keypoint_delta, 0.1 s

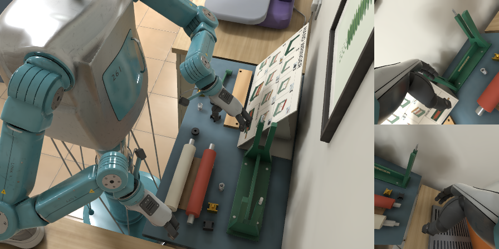R -68 932 392, 1 99 12, 79 7 -61, 72, tips 15 3 124, 21 90 125, 4 91 125. L 133 941 713, 11 99 9, -89 6 46, 72, tips 15 -3 124, 21 -90 125, 4 -91 125. Base. Camera 1145, 0 80 60, 100 0 0

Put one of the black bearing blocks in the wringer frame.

R515516509537498505481498513t500514500i500488500m500488500 L472531517540494512492497520t500486500i500512500m500512500
